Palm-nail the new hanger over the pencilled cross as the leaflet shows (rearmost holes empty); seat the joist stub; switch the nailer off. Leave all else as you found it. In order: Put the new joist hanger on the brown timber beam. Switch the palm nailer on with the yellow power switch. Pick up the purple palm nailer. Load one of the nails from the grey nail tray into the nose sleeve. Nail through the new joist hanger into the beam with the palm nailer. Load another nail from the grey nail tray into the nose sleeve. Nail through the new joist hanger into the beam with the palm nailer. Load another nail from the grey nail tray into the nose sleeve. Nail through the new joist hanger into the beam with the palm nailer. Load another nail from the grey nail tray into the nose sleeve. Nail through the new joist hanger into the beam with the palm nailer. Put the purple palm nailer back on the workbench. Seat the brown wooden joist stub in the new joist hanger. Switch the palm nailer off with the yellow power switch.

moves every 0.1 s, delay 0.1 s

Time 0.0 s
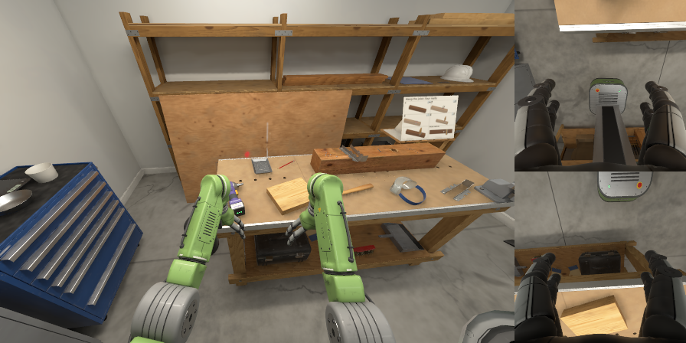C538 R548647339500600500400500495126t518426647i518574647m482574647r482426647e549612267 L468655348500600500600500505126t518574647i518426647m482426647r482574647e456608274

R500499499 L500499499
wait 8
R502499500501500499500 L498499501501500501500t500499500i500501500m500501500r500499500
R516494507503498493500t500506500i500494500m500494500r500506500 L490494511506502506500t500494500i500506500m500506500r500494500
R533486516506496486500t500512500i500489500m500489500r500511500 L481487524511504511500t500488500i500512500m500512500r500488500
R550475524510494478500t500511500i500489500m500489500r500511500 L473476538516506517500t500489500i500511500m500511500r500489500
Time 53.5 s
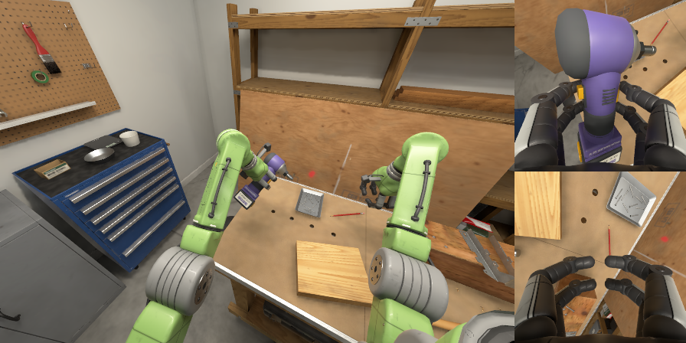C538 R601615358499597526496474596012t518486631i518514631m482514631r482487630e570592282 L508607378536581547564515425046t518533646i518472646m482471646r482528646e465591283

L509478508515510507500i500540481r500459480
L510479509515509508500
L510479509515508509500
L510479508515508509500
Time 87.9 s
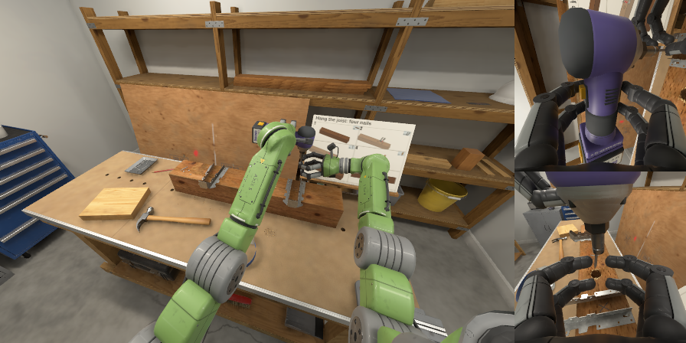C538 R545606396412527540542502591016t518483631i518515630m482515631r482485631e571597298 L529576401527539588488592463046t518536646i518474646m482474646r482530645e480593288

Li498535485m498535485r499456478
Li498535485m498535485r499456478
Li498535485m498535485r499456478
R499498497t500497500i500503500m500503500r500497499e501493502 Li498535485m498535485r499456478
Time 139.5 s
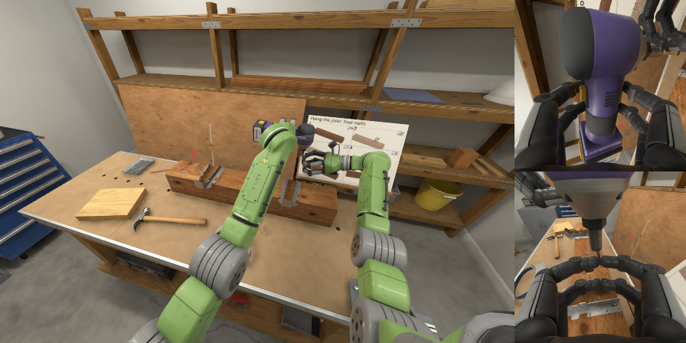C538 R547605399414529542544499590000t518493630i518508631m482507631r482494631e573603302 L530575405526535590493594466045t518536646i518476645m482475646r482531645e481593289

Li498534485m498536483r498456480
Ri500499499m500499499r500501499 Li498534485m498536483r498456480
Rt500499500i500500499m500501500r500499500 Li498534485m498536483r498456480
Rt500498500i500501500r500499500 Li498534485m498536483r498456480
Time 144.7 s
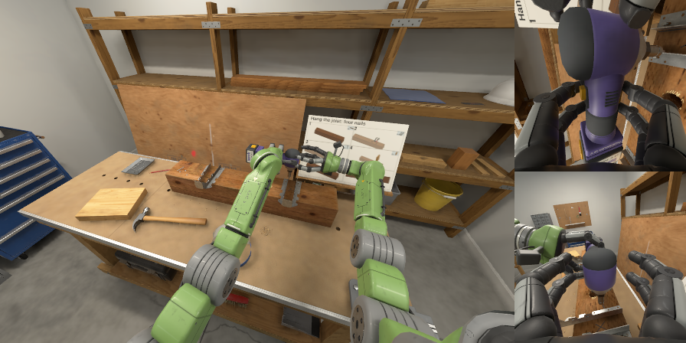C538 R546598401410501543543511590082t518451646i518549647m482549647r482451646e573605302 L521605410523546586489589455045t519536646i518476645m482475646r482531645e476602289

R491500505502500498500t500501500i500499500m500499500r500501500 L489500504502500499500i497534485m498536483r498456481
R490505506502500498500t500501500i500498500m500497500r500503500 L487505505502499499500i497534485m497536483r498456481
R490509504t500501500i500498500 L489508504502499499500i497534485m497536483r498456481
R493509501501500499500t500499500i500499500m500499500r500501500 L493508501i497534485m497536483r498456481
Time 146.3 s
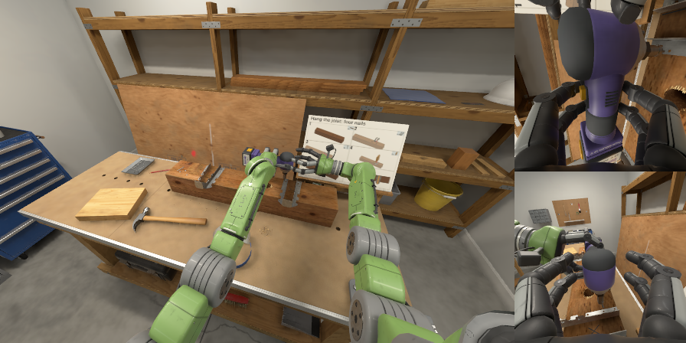C538 R541604405410502543543507590076t518454646i518546647m482546647r482454647e572605305 L517612413523543587490590458045t519536646i518476645m482475646r482531645e473606289

R481498504 Li497534485m497536483r497456481
R480497504500500500500t500505497i500496496m500496497r500504497 L498494497i497534485m497536483r497456481
R483498503t500509491i500490488m500490489r500510489 Li497534484m497536482r497456480
R488498501t500512487i500487485m500487485r500513485 Li497534484m497536482r497456480
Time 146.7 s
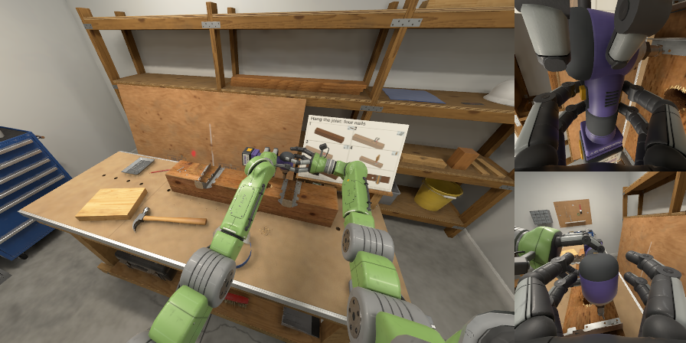C538 R536604407409501542541507591075t518454646i518545647m482546647r482454647e569605306 L517611413523543587490590458045t519536646i518476645m482475646r482531645e473606289

R493498500t500511488i500489489m500489488r500511488 L499495496i497534485m497536483r497456481
Rt500508493i500489495m500502503r500497504 Li497534485m497536483r497456481
Ri500492498m500502506 Li497534485m497536483r497456481
Rt500499503i500496499 Li497534484m497536483r497456480
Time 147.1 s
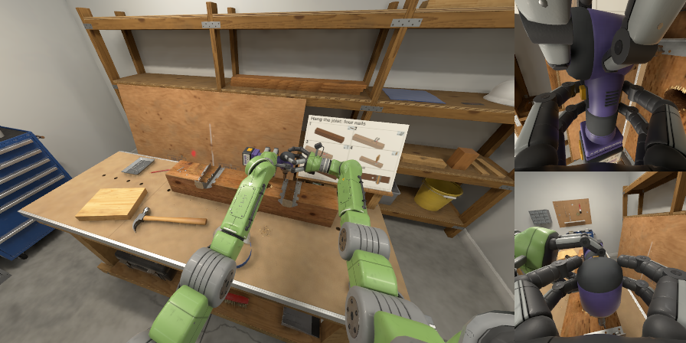C538 R531604409409501542542508591045t518469632i518530632m482537634r482462634e567604307 L517611413523543587490590458045t519536646i518476645m482475646r482531645e473606289

Rt500498506i500492496m500485493r500516493 Li497534485m497536483r497456481
Rt500507502i500483491m500472485r500530484 Li497534485m497536483r497456481
Rt500518495i500475486m500465479r500538478 Li497534485m497536483r497456481
Rm500467482r500537480 Lt500471492i497534485m497536483r497456481
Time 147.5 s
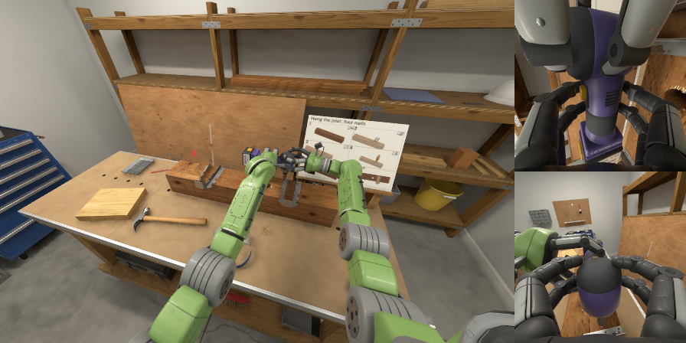C538 R531604409409501542542508590037t518469636i518522629m482535637r482462639e567604307 L517611413523543587490590458045t519536646i518476645m482475646r482531645e473606289

Rt500509497i500484492m500471486r500536483 Li497534485m497536483r497456481
Rt500501500i500492496m500477491r500530488 Li497534485m497536483r497456481
Rt500497501i500495498m500482493r500525490 Li497533485m497536483r497456480
Rt500499500i500492496m500478491r500529488 Li497533485m497536483r497456480
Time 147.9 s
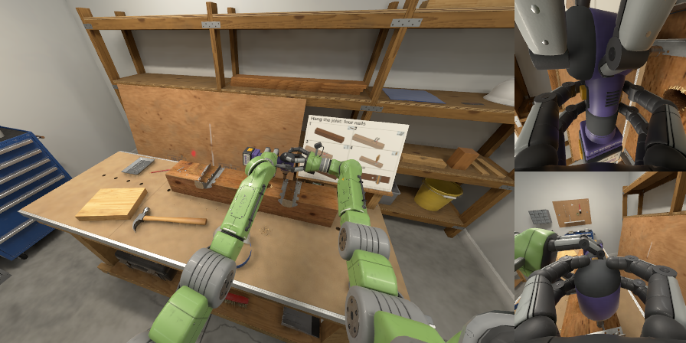C538 R531604409409501542542507591020t518479634i518515627m482533634r482461636e567604307 L517612413523543587490590458045t519537646i518476645m482475646r482531645e473606289

Rt500504499i500489494m500474489r500533486 Li497533485m497536483r497456480
Rt500505498m500473488r500534485 Li497533485m497536483r497456480
Li497533485m497536483r497456480
Ri500488494 Li497533485m497536483r497456480
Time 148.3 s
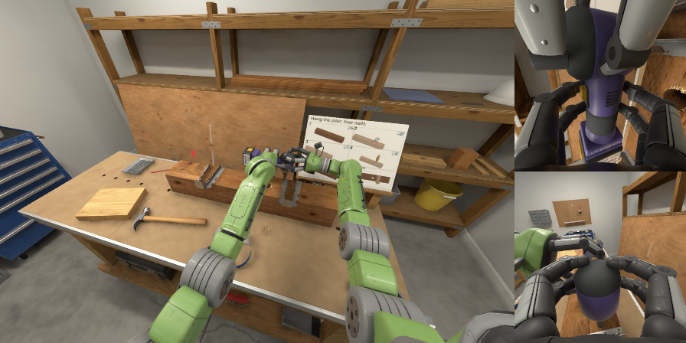C538 R531604409409501542542507590020t518479634i518515627m482533634r482461636e567604307 L517612413523543587490590458045t519537646i518476645m482475646r482531645e473606289

R500499496t500503499 L497495498i497533485m497536483r497456480
R501501496 L498496499i497533485m497536483r497456480
R501502496 L498497499i497533485m497536483r497456480
Ri500489494r500533486 Li497533485m497536483r497456480
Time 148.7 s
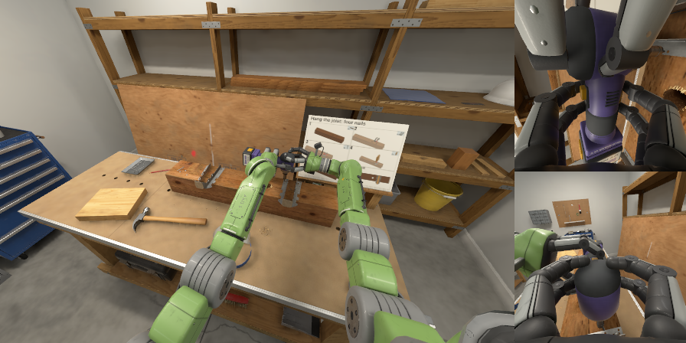C538 R531604409409501542542507590020t519480634i518515627m482533634r482461636e567604307 L517612413523543587490590458045t519537646i518476645m482475646r482531645e473606289

R500504496m500474489 L497498498i497533485m497536483r497456480
R501516497 L497505498i497533485m497536483r497456480
R501524498t500502499m500475489r500532486 L497509498i497533485m497536483r497456480
R501522499 Li497533485m497535483r497456480
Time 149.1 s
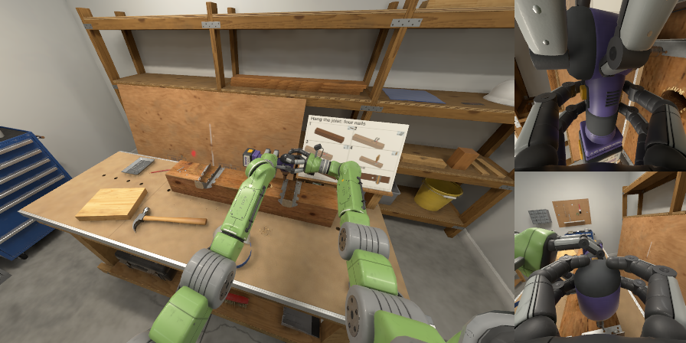C538 R532607410409501542542507591020t519480634i518515627m482533634r482461636e568605308 L517614413523543587489590458045t519537646i518476645m482475646r482531645e473607289

R502525498m500475489 Li497533485m497535483r497457481
R502525497r500532488 L499502498i497534485m497535484r497456481
R502524495i500490494r500531488 L500502496i497533485m497535485r497457481
R502524495 L500501497i497534485m497535484r497456481
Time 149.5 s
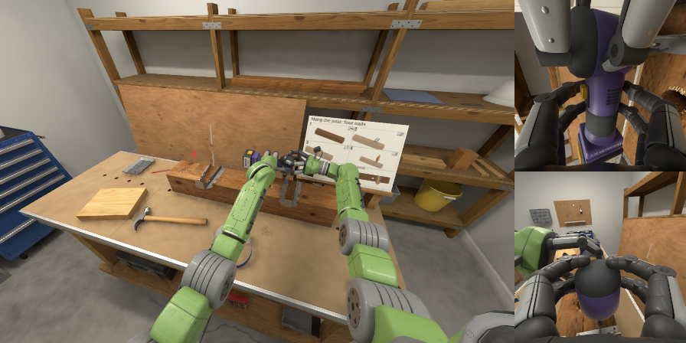C538 R532609412409500541541504591019t519480633i518515627m482533635r482461635e569604311 L517616414522542588490591460045t519537646i518476645m482475645r482531645e474608290

R502524497 L500501498i497534485m497535484r497457481
R502524497 L499502499t500470490i497534484m497535484r497457480
R502524496 L499501498i497534485m497535484r497457481
Rt500501500i500491495m500476489 Li497534485m497535484r497457481
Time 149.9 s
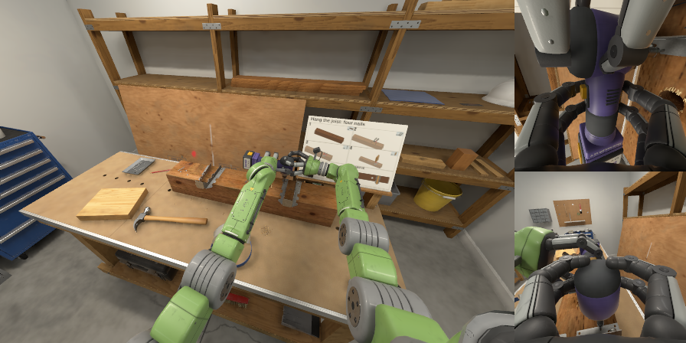C538 R532610412409500542541505591019t519480633i518515627m482533634r482460635e569603312 L517617415522542588490591459045t519537646i518476646m482475645r482531645e474608291

Li497534485m497535484r497457481
Li497534485m497535484r497457481
Li497534485m497535484r497457481
Li497534484m497535484r497457481
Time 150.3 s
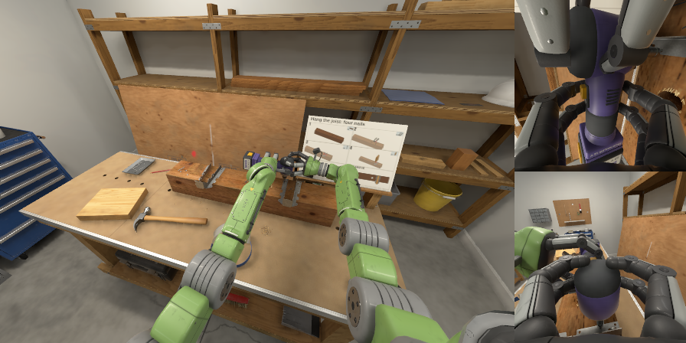C538 R532610412409500542542505591019t519480633i518515627m482533634r482460635e569604312 L517617415522542588490591459045t519537646i518476646m482475645r482531645e474608291

Li497534484m497535484r497457480
Li497534484m497535484r497457480
R501520495498500499500 L498497497i497534484m497535484r497457481
R500522495499500498500 L498499497500501498500i497534484m497535484r497457481
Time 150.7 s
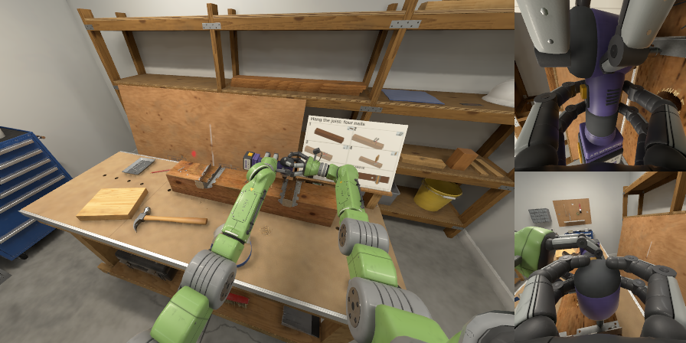C538 R532611412409500542542506591019t519480633i518515627m482533634r482460635e568604311 L518618415522543588490590459045t519537646i518476645m482475645r482531645e474608290

R499523495 L497500497501501497500i497534484m497535484r497457481
R499524495499501498500 L497500497501500497500i497534484m497535484r497457481
R500525495499501498500 L498501497500500497500i497534484m497535484r497457481
R500526495499500498500 L498501497500501498500i497534484m497535484r497457481
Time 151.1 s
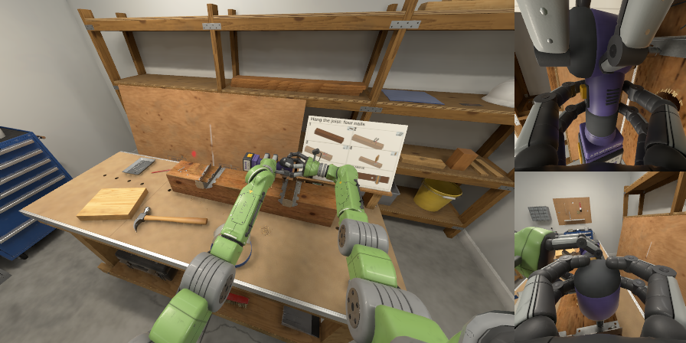C538 R532611412409501542542504591019t519480634i518515627m482532634r482460635e568605311 L517619415523541588491591460045t519537646i518476646m482475645r482531645e473610290

R500527495498500498500 L498502498500501498500i497534484m497535484r497457481
R500528495498500498500 L498502498500500498500i497534484m497535484r497457481
R500529496r500531489 L498502498500500498500i497534484m497535484r497457481
R501529496 L499501498i497534484m497535484r497456481
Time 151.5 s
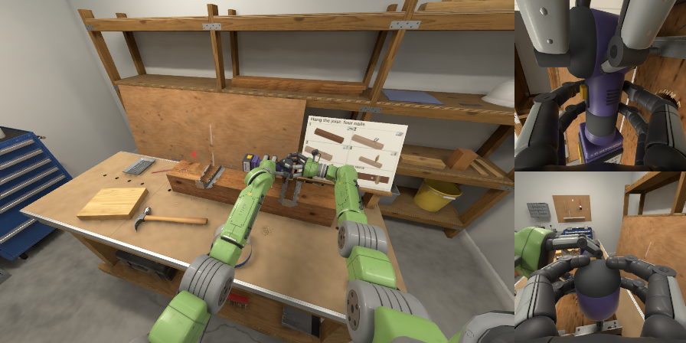C538 R531612412409502542542501591019t519480634i518515627m482533634r482460635e568605311 L517620414524539589494592461045t519537646i518476645m482475645r482531645e473612289

R502530496 L499501499i497534484m497535484r497456481
R502531496 L499501499i497534484m497535484r497456481
R502531496 L499502499i497534484m497535484r497457481
R502532496 L499502499i497534484m497535484r497457481
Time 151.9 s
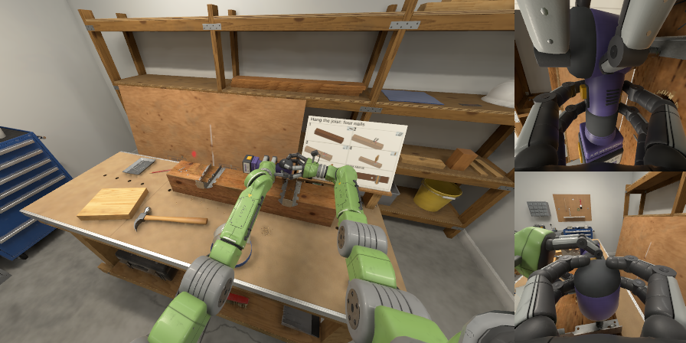C538 R531613412409502542542500591019t519480634i518515627m482532634r482460635e568605312 L517621415524538589495592462045t519537646i518476646m482475645r482531645e473612289

R502533496 L499502499i497534484m497535484r497457481
R502533496 L499502499i497534484m497535484r497457481
R502534496 L499502499i497534484m497535484r497457481
R502535496 L499502499i497534484m497535484r497457481
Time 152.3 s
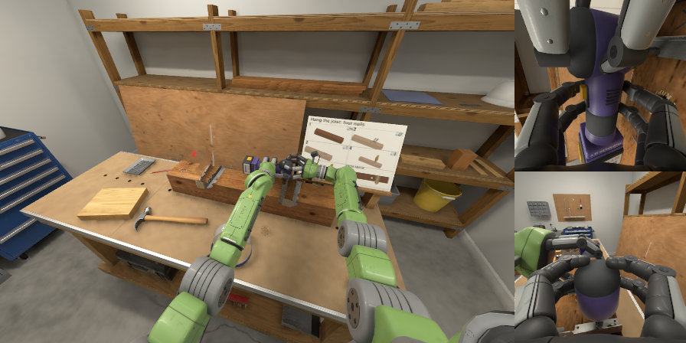C538 R531614412409502542542500591019t519480634i518515627m482532634r482460635e568605312 L517622415524538589495592462045t519537646i518476646m482475645r482531645e473613290

R502535496 L499502499i497534484m497535484r497457481
R502536496m500477490 L499502499i497534484m497535484r497457481
L499502499i497534484m497535484r497457481
Li497534484m497535484r497457481
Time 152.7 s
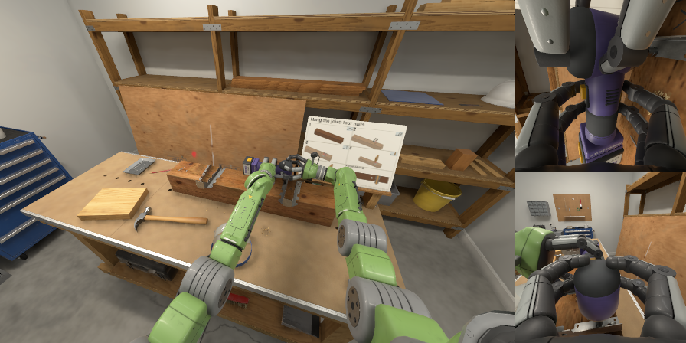C538 R531615412409502542542500591019t519480634i518515627m482532634r482460635e568605313 L517623415524538589495592462045t519537646i518476646m482475645r482531645e473613290

R502534496 Li497534484m497535484r497457481
Li497534484m497535485r497457481
Li497534484m497535485r497457481
Lt500471491i500535483m500536483r500457482
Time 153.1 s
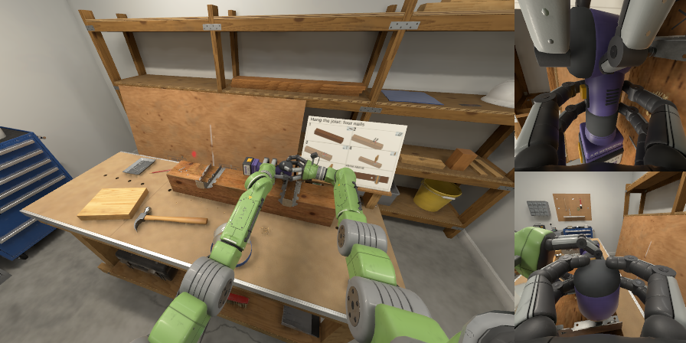C538 R531616412409502542542500591019t519480634i518515627m482532634r482460635e568605313 L517624415524539589495592461045t519537646i518476646m482475646r482531645e473613290

hold
hold
hold
hold
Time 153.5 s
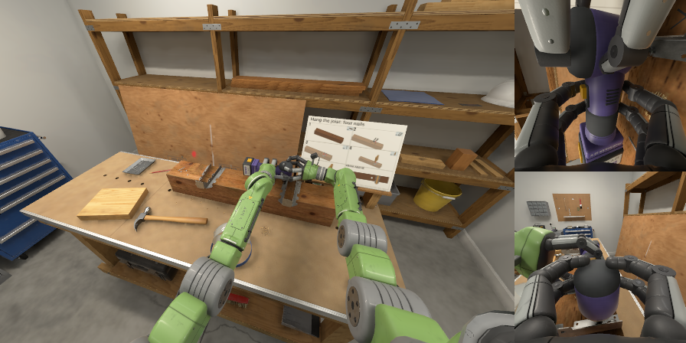C538 R531616412409502542542500591019t519479634i518515627m482532634r482460635e568605313 L517624415524539589495592461045t519537646i518476646m482475646r482531645e472613289

R500518495t499499502i500492496r500531490 L499493500
R500506494t499493506i500499504m500484498r500524497 L500489501
R500492495t500485509i500516515m500500508r500508507 L500479500
R500477494t500477510i500531519m500509510r500496510 L500468498
